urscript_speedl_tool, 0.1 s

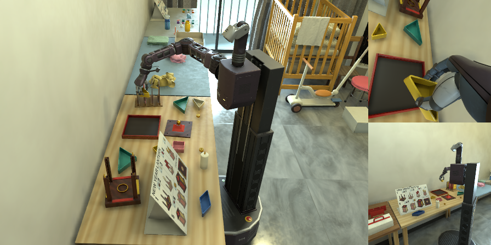R -231 980 1651, 10 99 12, -58 16 -80, 34, tips 13 13 105, 21 56 106, 5 63 105, -8 36 47, -18 35 43. Base. Camera 1226, 1 59 81, 100 -2 0

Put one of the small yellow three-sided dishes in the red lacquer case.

speedl(in_tool([0.023, -0.021, 0.194, -0.03, -0.16, -1.09]), a=5)
rq_move(194)
set_thumb([0.000, 0.000, 0.000])
set_index([0.000, 0.000, 0.000])
set_middle([0.000, 0.000, 0.000])
set_ring([0.000, 0.000, 0.000])
set_little([0.000, 0.000, 0.000])
set_base([0.000, 0.000, 0.00])
